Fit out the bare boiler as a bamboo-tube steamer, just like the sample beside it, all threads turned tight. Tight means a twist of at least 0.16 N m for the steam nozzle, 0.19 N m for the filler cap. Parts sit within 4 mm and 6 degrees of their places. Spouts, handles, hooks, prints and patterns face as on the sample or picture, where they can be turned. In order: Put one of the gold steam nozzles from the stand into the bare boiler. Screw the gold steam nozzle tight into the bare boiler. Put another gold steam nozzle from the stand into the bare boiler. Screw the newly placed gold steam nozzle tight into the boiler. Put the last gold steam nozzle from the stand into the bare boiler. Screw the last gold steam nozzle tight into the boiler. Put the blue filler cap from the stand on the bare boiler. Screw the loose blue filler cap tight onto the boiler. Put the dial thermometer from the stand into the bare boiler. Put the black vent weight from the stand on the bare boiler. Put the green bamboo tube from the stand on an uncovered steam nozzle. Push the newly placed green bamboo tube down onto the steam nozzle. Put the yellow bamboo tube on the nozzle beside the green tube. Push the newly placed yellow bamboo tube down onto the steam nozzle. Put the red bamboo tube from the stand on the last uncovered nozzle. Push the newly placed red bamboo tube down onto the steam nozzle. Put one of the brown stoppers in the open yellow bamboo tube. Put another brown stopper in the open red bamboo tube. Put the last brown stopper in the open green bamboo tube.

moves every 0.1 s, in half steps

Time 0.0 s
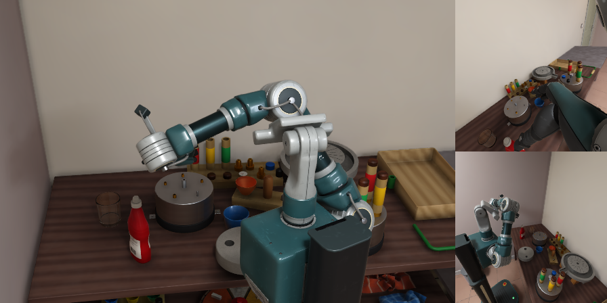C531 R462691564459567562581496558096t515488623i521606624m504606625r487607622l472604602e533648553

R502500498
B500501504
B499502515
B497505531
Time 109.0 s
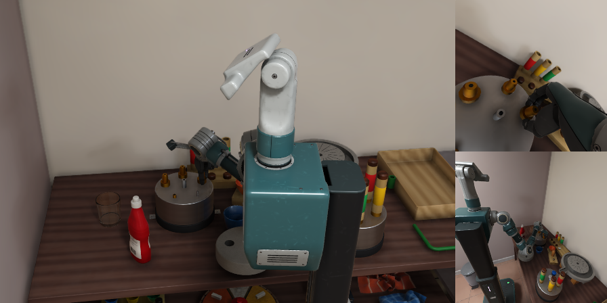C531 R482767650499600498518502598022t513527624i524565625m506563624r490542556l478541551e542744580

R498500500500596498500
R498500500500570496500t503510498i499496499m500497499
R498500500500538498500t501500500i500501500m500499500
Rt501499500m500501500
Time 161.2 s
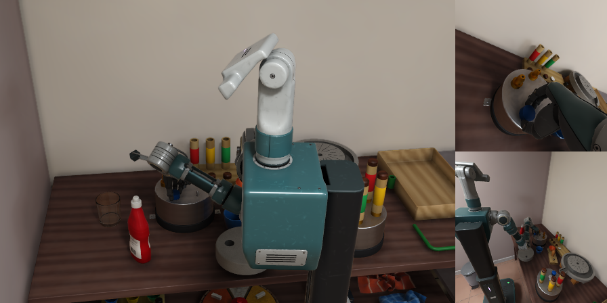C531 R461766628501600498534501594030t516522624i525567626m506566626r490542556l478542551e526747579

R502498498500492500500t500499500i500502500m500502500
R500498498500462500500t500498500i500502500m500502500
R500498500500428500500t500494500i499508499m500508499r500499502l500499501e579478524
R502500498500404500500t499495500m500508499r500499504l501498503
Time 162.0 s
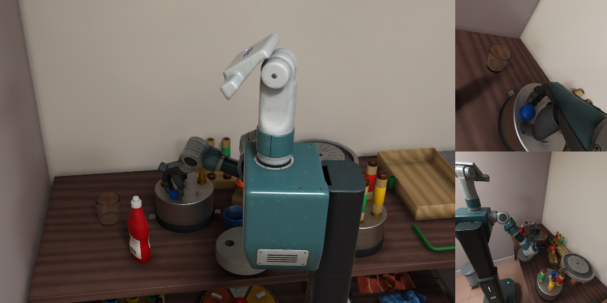C531 R462767628502600498434503575043t515518624i524576625m506576625r490540563l479540557e553735587

R500498498500390502500r500500502
R498498498500392502500r500500502l500500502
R498496498500394504500
R498496498500396504500e489438556
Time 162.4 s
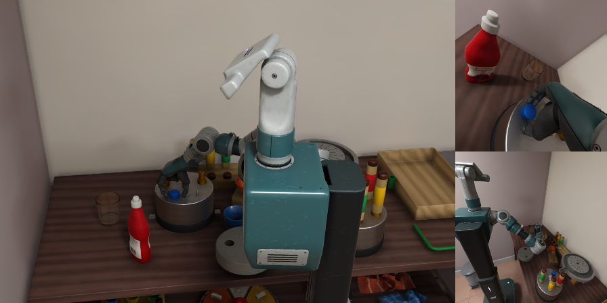C531 R462766628502600499401502511042t515518624i524575625m506576625r490540566l479539559e562719599

R498498498500396502500
R498498498498394500500
R498498498498392500500
R498498496500390502500
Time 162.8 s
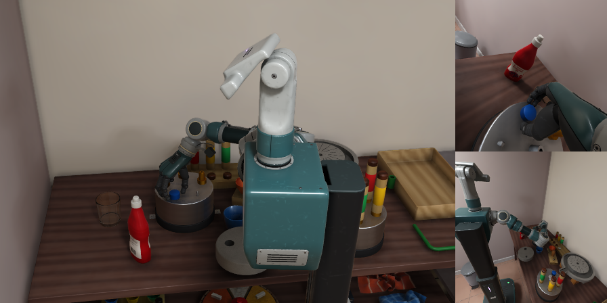C531 R462766628501600498419500441042t515518624i524575625m506576625r490540566l479539559e553711609

R500498496500390502500t500502500i500498500m500498500
R500496496500400500500t500505500i500496500m500495500
R502496498500416500500i500496500
R502498498500448500500t500505500i500496500m500495500
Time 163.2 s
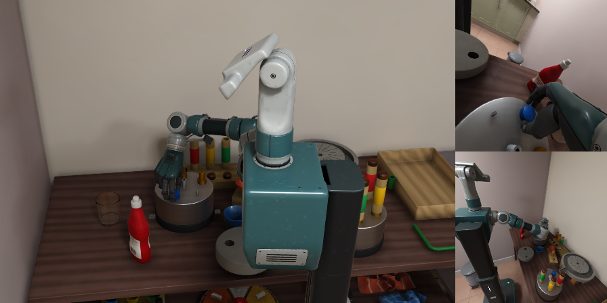C531 R461766628501600498471499404035t516522625i524571625m506571625r490540566l479539559e537704617

R504498498500478500500t499499500i500496500m500495500
Rt499499500i500496500m500495500
Ri500496500m500495500
Ri500496500m500501500
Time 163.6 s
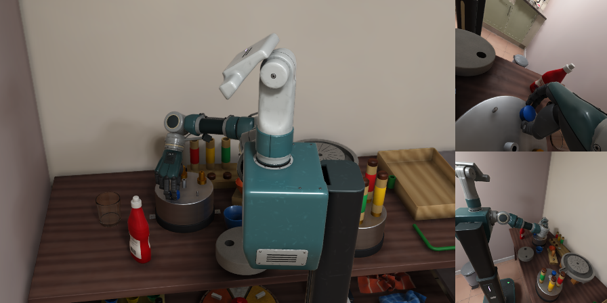C531 R461766628501600498475499403032t515521625i524567625m506567626r490540566l479539559e534703618

R502500498500516500500t500504499i500499500m500498499
R502500498500548500500t501512498i499497499m500495498r500500499l500500499
R502500498500580500500t501515497i499495499m500493498r500500497l501500497
R502498496500598500500t502515497i499494498
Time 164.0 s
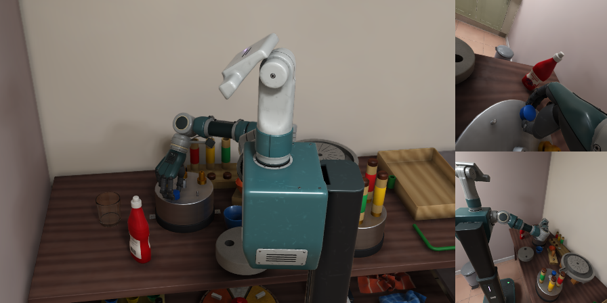C531 R461766628501600498442499419028t514524624i524566625m507566625r490540564l479539557e541707615

R502498496502606500500t502515497i499493498m499493498r500500497e586532458
R502498498502610500500t503516496i499492498m499492497r500500497l500500498
R502498498502608500500t503517496i499492498m499491497l500500498
R502498498500606502500r500500497l500500498e554536448
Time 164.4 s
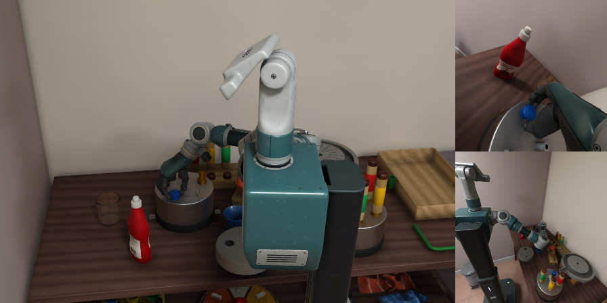C531 R461766628502600499402502479027t514525624i524566625m506567625r490540561l479540555e557712606

R502498498500604502500r500500497l500501498e535556442
R502498498500604502500
R502498498502606500500r500501498l500501498e493572444
R502498498502608498500
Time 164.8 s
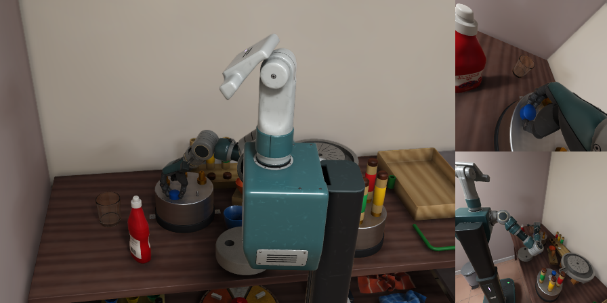C531 R461767628501600498413502550027t515525624i524567625m506567625r491540558l479541553e562724595

R500498498500610498500
R502498500500610500500i498490497r499501499l500501499
R502498500502610500500
R502498498502610498500
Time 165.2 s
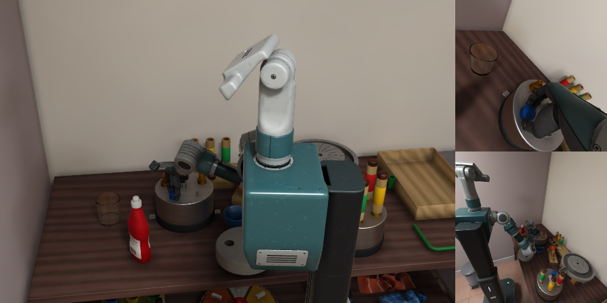C531 R461767628500600498471502596027t516525624i524567625m506566625r490541557l478542551e549739585

R502498498500606498500t500515496i499491497m500492497r500501499
R502498498500596498500t499513497i499492498m500493498l500500499e397530481
R504498498500576498500t500508499i499496499m500496499
R504496498500544498500t501502500i500499500m500499500l500500501
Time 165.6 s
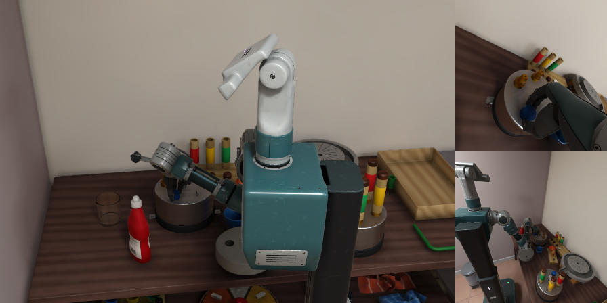C531 R461766628500600498531502595028t515524625i524566625m506566625r490542556l478542551e529746580

R504498498500518500500t501500500i500501500m500501500r500499501l500500501
Rt501500500i500502500m500502500
R502498498500488500500t501499500i500503500m500502500
R500498498500454500500t500499500i500503500m500503500
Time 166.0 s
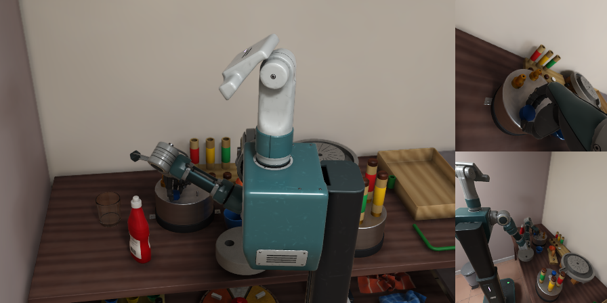C531 R461766628501600498529502596032t516522625i524569625m506568626r490541557l478542552e527747580

R502498500500420500500t500495500i500506500m500507500r500500502l501500501e587476522
R504498498502398500500t499495500r500499504l501497503
R502498498502388502500t499497500i500504500l501499503
R498498496500382502500t499500500r500499506l501497504
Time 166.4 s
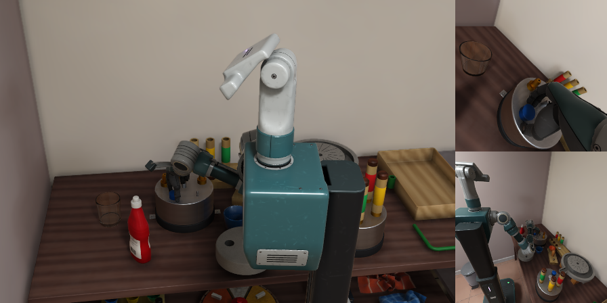C531 R462767629501600498461502592042t516518625i524575625m506575626r490540561l478540555e546740584

R498496496500382502500
R498496498500382502500r500501503l501499503
R500496498500384502500r500500502
R500496498500388502500r500500502
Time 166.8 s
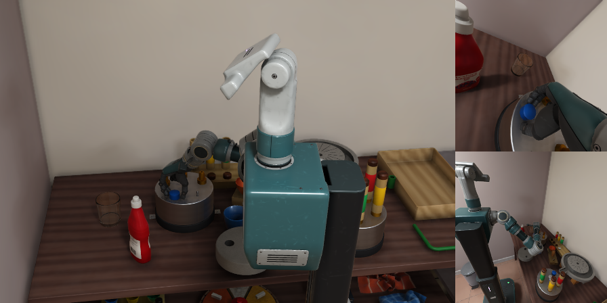C531 R462767628502600499407503536042t515518625i524575625m506575626r490540565l479539558e561724595

R498496498500392504500l500500501e499426560
R498496498500394502500m501501500l500500501
R498498498498396502500
R498498496498392502500
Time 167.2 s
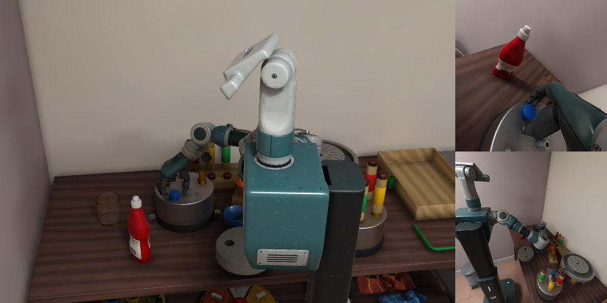C531 R462767628502600498406501465042t515518625i524575625m507576626r490540566l479538559e558712606

R498498496498388502500t500503500i500499500m500498500
R498496496500394502500t500506500i500495500m500494500
R500496496500406500500t500506500
R502498498500438500500t500506500i500495500m500494500
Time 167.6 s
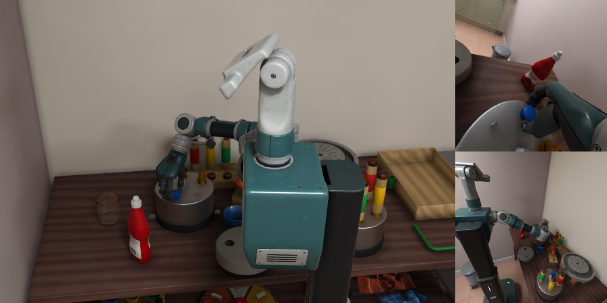C531 R461766628501600498451499413033t516522625i524571625m507570626r490540566l479539559e543706615

Rt500500499i500495500m500494499
Ri500495500m500494500
R502498496i500495500m500499500
Rt500503500i500499500m500499500
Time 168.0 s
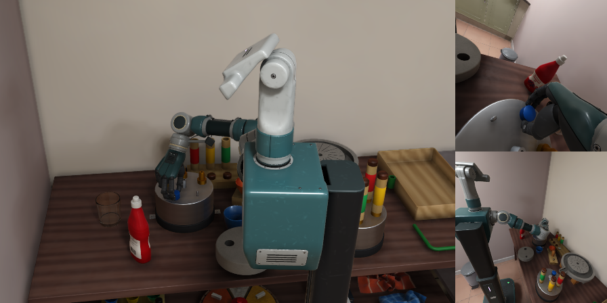C531 R461766628501600498456499410031t515521624i524566626m507567626r490540566l479539559e539705616

R502498498502514500500t500512498i499497499m499496498r500501498l500501499
R502500498502548500500t501518496i499495498m499492497r500500497l501500498
R502500496500580500500t501514497m500493497l501500497
R502498496500602500500t501514497i499494498r500500497l501500497
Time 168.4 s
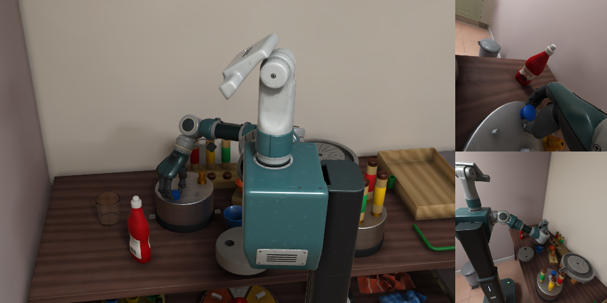C531 R461766628501600498426500433028t515524624i524566625m506567625r490540564l479539557e547708613

R500498498500612500500t501514497m500492497r500500497e580524456
R502498498500616500500t502516496i499493498r500500497l500500498e571534447
R502498498502614502500t502518495i499492498m499490496r500500497l500500498e546574426
R502498500502612502500t502518495i499491498l500501498e522592417
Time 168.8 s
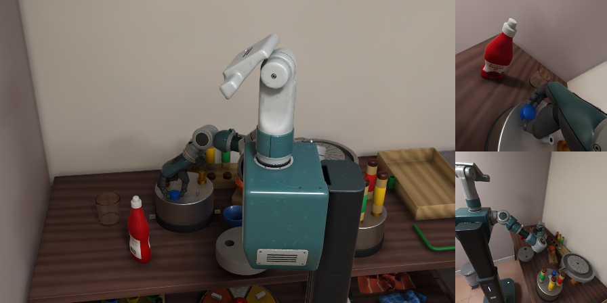C531 R461767628501600498400501505027t515525624i524567625m506567625r491540560l479539554e560717602

R502498500500612500500r500501497l500501498
R502498500500614500500e475576437
R502498500502616498500
R502498500502616498500t500517496r499501498l500501499
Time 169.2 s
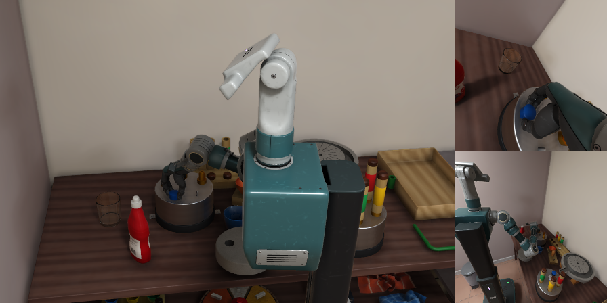C531 R461767628501600498433502574027t517525624i524567625m506567625r491541558l479540552e557734587

R502498500500616498500
R504498500500616500500
R504498500502612498500
R504498498502602498500m500491497r500502499l500501499
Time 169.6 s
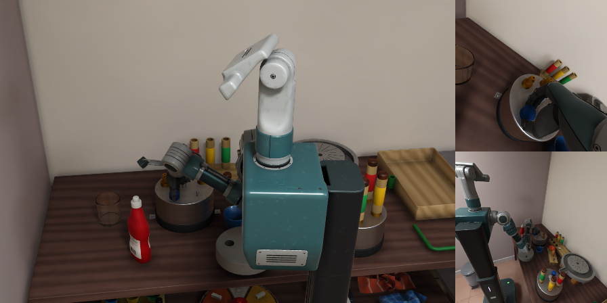C531 R461767628500600498504502600027t516524624i524566625m506566625r490542556l478541551e537746578

R504498498502582498500t499510498i499495499m500495499r500501499l500501500e411516486
R504498498500548498500t500503500i500499500m500499500r500499500l500500501
R506498498500520498500t501499500i500501500m500501500l500499501
Rt501499500i500502500m500501500r500499500
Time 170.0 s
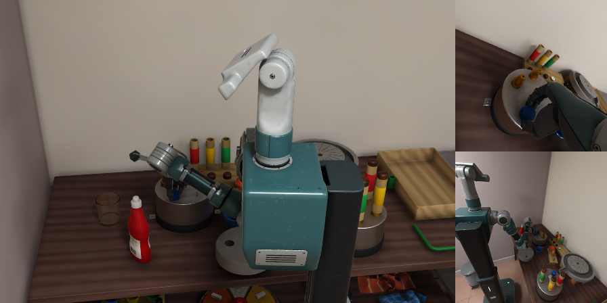C531 R461767628501600498534501594031t517522625i524567625m506567625r490541556l478541552e525748576

R504498498500488500500t500499500i500503500m500502500
R502498500500454500500t500499500i500503500m500503500
R500498500500420500500t499495500i500506500m500507500r500500502l501500501e587480522
R502498498500398500500r500499503l501498503
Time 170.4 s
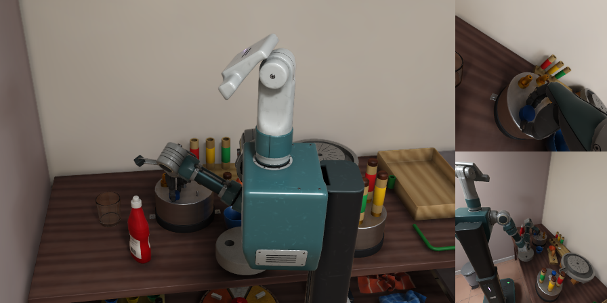C531 R461767628501600498499502600039t516519625i524573625m506572625r490541557l478541552e533747578

R500498498500386502500t498496500r500499507l501499505
R500498498500382502500t499500500i499502500
R498496498500382502500l500500502
R498496496500384502500r500500502l500500502
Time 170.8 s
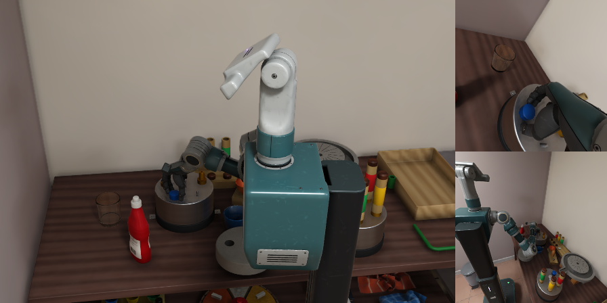C531 R462767629502600498428503569043t515518625i524575625m506575625r490540563l478539557e554736586

R498496498500384504500r500500502
R500496498500386504500r500500502
R500496498498388502500l501500502e501426566
R498496498498390502500
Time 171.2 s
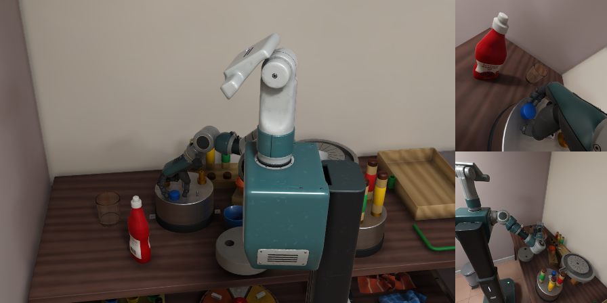C531 R462767628502600498400502498042t515518625i523575625m506575625r490540566l479539559e561719599

R496498496498390502500r500500501
R496498496500388502500
R498498496500388502500t500504500i500497500m500497500
R500496496500396502500t500506500i500495500m500495500
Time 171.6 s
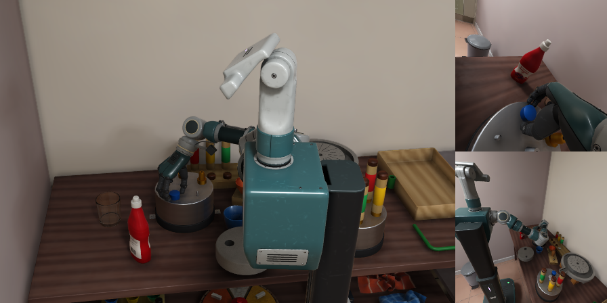C531 R461767628501600499429500429039t515520625i523574625m506573625r490540566l479539560e549712610

R500496498500412502500t500506500i500495500m500495500
R502496498500446500500t500506500i500495500m500495500
R502498498500478500500t499500500i500495500m500495500
Ri500495500m500495500
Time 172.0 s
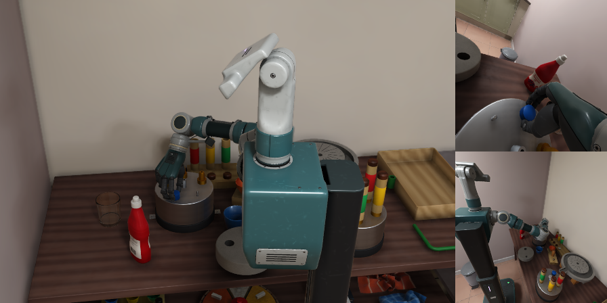C531 R461766628501600498456499410031t516522625i524568626m506568626r490540566l479539560e539708615

Rt499506498i500498499m500498499
Rt500515497i500497499m500497498r500501498l500500498
R502500498500516500500t502523494i499493498m500493497r500500497
R500498496500546500500t502527492i499489497m500489496l500500497
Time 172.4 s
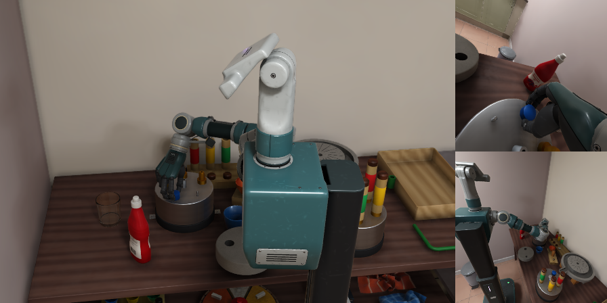C531 R461766628501600498449499414028t516525624i524568625m506568625r490540564l479539558e540708614

R500498496500576500500m500488496r500500497
R500498496500592500500i498489497r500500497l501501498
R500498496500598500500r500500497l501501498
R500498498502598500500t503525492r500500497l501501498
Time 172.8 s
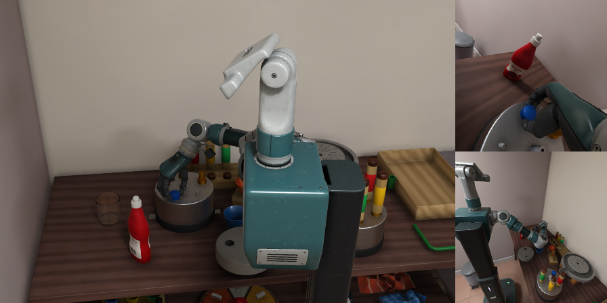C531 R461767628501600498409500459027t515525624i524567625m506568625r490540561l479540555e553714607

R500498498502592500500e554514464
R500498498500584500500t504525492r500501497l500500498
R500498500500574500500
R500498500500566500500r500501498l500500498
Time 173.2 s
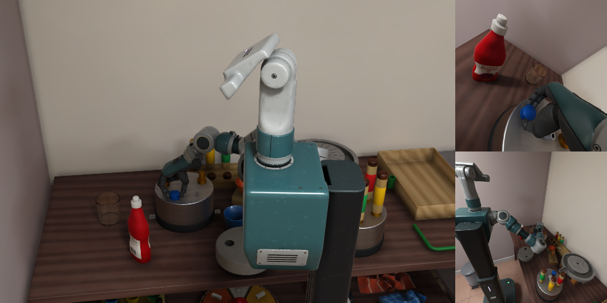C531 R461767628501600498401501514027t515526624i524567625m507568625r490541558l479541553e562718600

R500498500502548500500
R500496500500526500500
R500496500500508500500t506525492m499488495r499501499l500501499
hold
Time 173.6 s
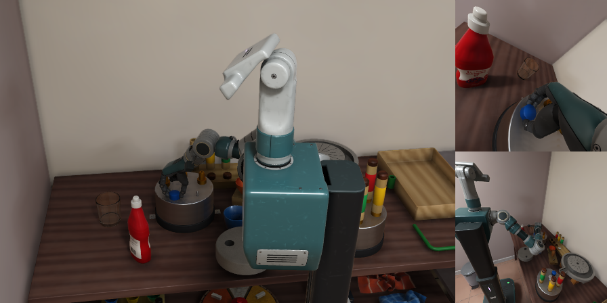C531 R461767628501600498405501530027t513526624i524567625m506567625r490542557l479541552e562721597

hold
R500496498500524500500t507527491i498487496m499487495r500501499
R500496498500548500500t508529490i498486496m499486495
R500496498500564500500r500501499
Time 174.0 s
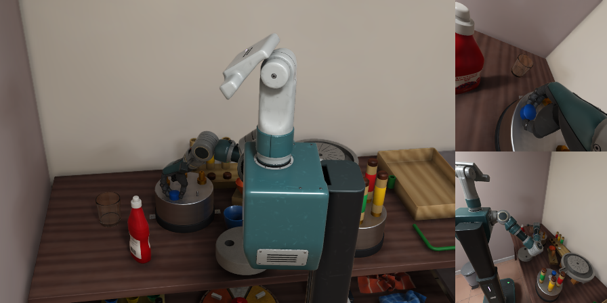C531 R461767628500600498413501549026t514526624i524567625m505567625r490542556l478542551e562724594

R500496498502566498500t508530489
R500496498502566498500
R498496498500558500500t510529489i497485495
R500494500500538500500t513529489m500486494
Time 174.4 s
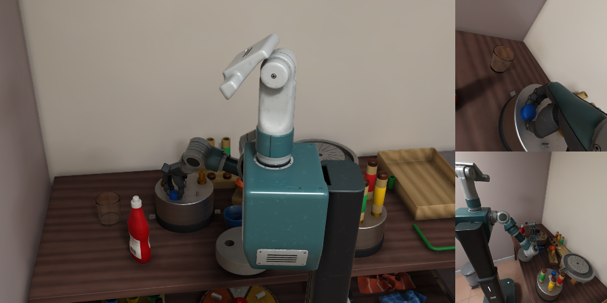C531 R461767628500600498440502580024t508528623i525566625m505567625r490543556l478542551e556734588

hold
Rt517529489
hold
Rt519529489
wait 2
Rt510516496i498493498m500493497
R500496498500504500500t499500500i499500500m500500501
